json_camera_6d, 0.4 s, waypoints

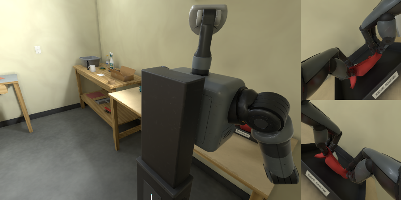R 711 173 1042, 8 75 66, 58 -58 58, 0, tips 16 33 123, 23 47 124, 6 45 124, -13 47 121. L 648 143 1124, 30 85 44, -85 45 -28, 0, tips 17 -38 125, 24 -53 126, 6 -53 126, -13 -48 121. Base. Camera 1448, 2 -92 -40
{"right": {"position": [0.711, 0.173, 1.042], "rotation": [-0.811, -0.334, 0.480, 0.579, -0.576, 0.577], "gripper": 0.000, "thumb": [0.016, 0.033, 0.123], "index": [0.023, 0.047, 0.124], "middle": [0.006, 0.045, 0.124], "ring": [-0.013, 0.047, 0.121]}, "left": {"position": [0.648, 0.143, 1.124], "rotation": [0.435, 0.285, -0.854, -0.849, 0.446, -0.283], "gripper": 0.000, "thumb": [0.017, -0.038, 0.125], "index": [0.024, -0.053, 0.126], "middle": [0.006, -0.053, 0.126], "ring": [-0.013, -0.048, 0.121]}, "base": [0.000, 0.000, 0.000]}

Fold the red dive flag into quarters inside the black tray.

{"right": {"position": [0.707, 0.134, 1.019], "rotation": [-0.816, -0.332, 0.473, 0.576, -0.529, 0.624], "gripper": 0.000, "thumb": [0.021, 0.065, 0.108], "index": [0.022, 0.027, 0.114], "middle": [0.006, 0.038, 0.118], "ring": [-0.013, 0.047, 0.121]}, "left": {"position": [0.639, 0.109, 1.101], "rotation": [0.425, 0.287, -0.858, -0.872, 0.385, -0.303], "gripper": 0.000, "thumb": [0.023, -0.077, 0.104], "index": [0.022, -0.028, 0.114], "middle": [0.006, -0.040, 0.119], "ring": [-0.013, -0.048, 0.121]}, "base": [0.000, 0.000, 0.000]}
